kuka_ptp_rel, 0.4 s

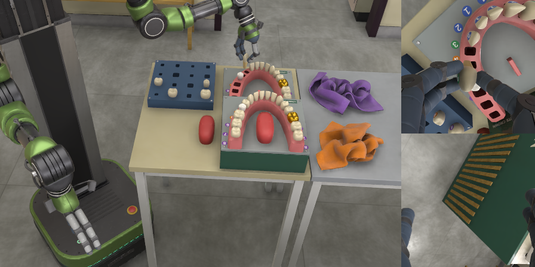R joints 0 15 88 0 -112 0, 618 -219 162, 53 0 -85, 85 0 53, 126, tips 0 -75 146, 12 74 147, -12 74 147. L joints 78 12 85 38 -84 109, 251 676 118, 0 -1 -100, 100 10 0, 13, tips 0 16 145, 12 -14 146, -12 -14 146. Torso joints 767. Base. Camera 1276 -369 1153, -55 44 -71, 62 79 1

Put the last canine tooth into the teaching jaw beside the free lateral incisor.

L: PTP_REL {A1 -0.22, A2 0.68, A3 -2.48, A4 -0.07, A5 2.32, A6 0.08}
L: GRIP(0.0)
